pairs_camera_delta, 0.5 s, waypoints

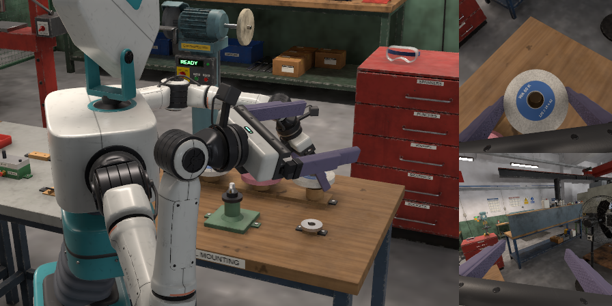R 149 -35 1056, 83 -14 53, 51 56 -65, 128. L 247 71 1944, 43 76 49, 38 34 -86, 125. Base. Camera 864, -1 -93 -37

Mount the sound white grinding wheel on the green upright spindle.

R: position x=-1 y=+0 z=+0 | L: position x=-77 y=-38 z=-59 rotation rx=-0.3 ry=-7.7 rz=-3.1 grip=-12 | base forward=+0 left=+0 turn_left=+0.0
